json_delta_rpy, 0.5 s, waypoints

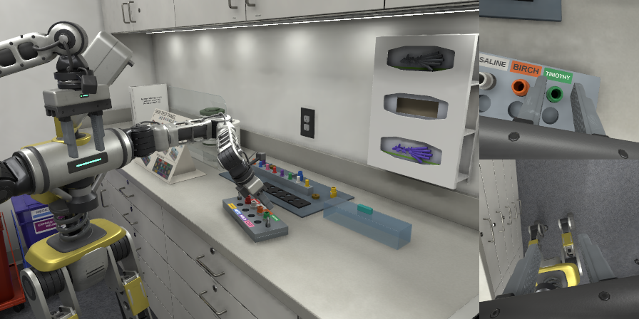R 369 -135 406, 0 0 -100, 0 -100 0, 47. L 414 413 90, 27 50 -82, 88 -48 0, 30. Base. Camera 1080 -510 610, -61 73 -31, 77 63 -4

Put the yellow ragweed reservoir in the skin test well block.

{"right": {"position": {"x": -0.1, "y": 0.1, "z": 0.0}}, "left": {"position": {"x": 17.5, "y": 102.8, "z": 25.4}, "rotation": {"roll": 0.0, "pitch": 0.2, "yaw": 0.1}, "grip": 0.42}}
